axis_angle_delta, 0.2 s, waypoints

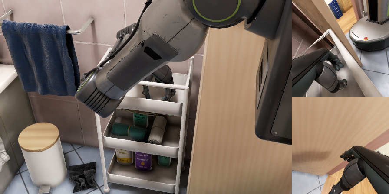R 447 -407 678, 0 0 -100, 100 0 0, 114, tips 18 -13 147, 25 124 148, 5 125 149, -15 125 145, -33 123 122. L 478 466 539, 0 9 -100, -2 100 9, 39, tips 18 -27 148, 28 -84 149, 7 -84 149, -12 -48 79, -25 -46 71. Camera -431 242 1254, 76 22 -61, 28 -96 0

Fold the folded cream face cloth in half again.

right position: 0.0 0.0 0.0; rotation: 0.35 -0.92 -0.19 0.1
left position: 0.0 0.0 -0.1; gripper: 3.1; thumb: 0.0 -0.4 0.0; index: 0.0 0.5 0.0; middle: 0.0 0.4 0.0; ring: 0.0 0.0 0.0; little: 0.0 0.0 0.0
